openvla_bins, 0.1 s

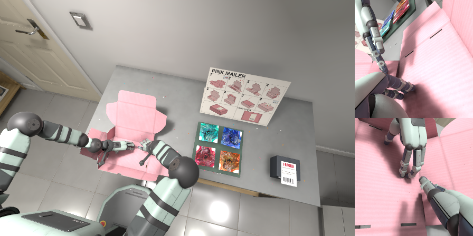R -153 197 967, 5 65 76, -57 -60 56, 24, tips 47 87 62, 23 121 81, 4 126 89, -15 122 82. L -303 188 1014, 2 39 92, -96 25 -9, 81, tips 12 9 103, 17 -85 106, 4 -92 104, -10 -90 102. Base. Camera 1819, 0 -39 -92

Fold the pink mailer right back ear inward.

133 129 122 127 126 121 75 128 128 128 128 128 128 127 128 129 128 128 128 128 128 128 128 128 128 255 128 128 128 128 128 128 128 128 128 128 128 128 128 128 128
